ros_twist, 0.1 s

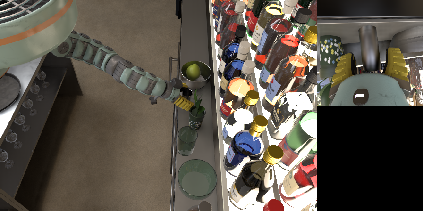R 584 -313 1324, 71 -42 -56, 50 86 0, 64. Camera 66 -739 2117, 40 46 -79, 76 -65 1

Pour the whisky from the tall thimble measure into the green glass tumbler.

twist: {linear: {x: 0.000, y: 0.000, z: 0.000}, angular: {x: 0.00, y: 0.00, z: 0.00}}
gripper: {position: 0.063}
